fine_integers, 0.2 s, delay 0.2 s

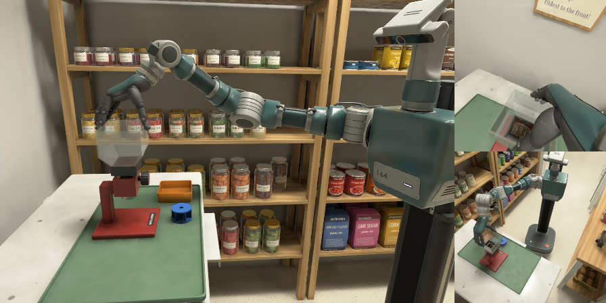R 726 -289 290, 10 34 -94, 96 -27 1, 96, tips 15 -13 123, 21 104 125, 3 101 126, -13 102 122, -28 104 103. Base. Camera 776 531 470, -36 -88 -30, -93 38 2
72616,-28911,29043,-23079,-17510,-4273,9600,1535,-1333,12251,2066,10357,12478,325,10145,12580,-1252,10161,12157,-2819,10379,10261,0,0,0

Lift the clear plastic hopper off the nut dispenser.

72665,-29000,30369,-23121,-17474,-4202,8584,1533,4571,12252,1980,7430,12854,392,8418,12537,-1163,9496,12246,-2725,10178,10361,-15,7,-3
